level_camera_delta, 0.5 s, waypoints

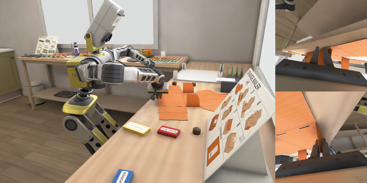R 110 418 1096, 12 77 63, -98 0 18, 9. L 119 444 1340, 19 67 -71, 97 0 26, 15. Base. Camera 466, -1 33 94, 100 4 0

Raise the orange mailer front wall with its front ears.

R500500500500500500491 L524489450514511503553 B500500500
